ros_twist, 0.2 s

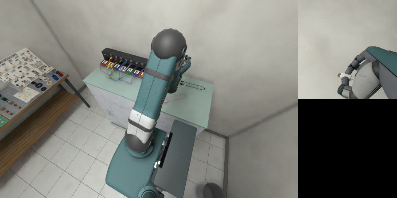R 38 -570 357, 52 -80 30, -84 -55 0, 2, tips 19 35 107, 19 58 108, 7 45 63. Base. Head -66 55. Camera -31 107 784, 23 -52 -82, -91 -41 0

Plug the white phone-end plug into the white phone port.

twist: {linear: {x: -0.008, y: 0.002, z: 0.138}, angular: {x: -0.24, y: -0.15, z: 0.04}}
gripper: {position: 0.000}
thumb: {thumb_x: 0.000, thumb_y: 0.000, thumb_z: 0.000}
index: {index_x: 0.000, index_y: 0.000, index_z: 0.000}
middle: {middle_x: 0.000, middle_y: 0.000, middle_z: 0.000}
cmd_vel: {linear: {x: 0.000, y: 0.000}, angular: {z: 0.00}}
head: {pan: 0.00, tilt: 0.00}
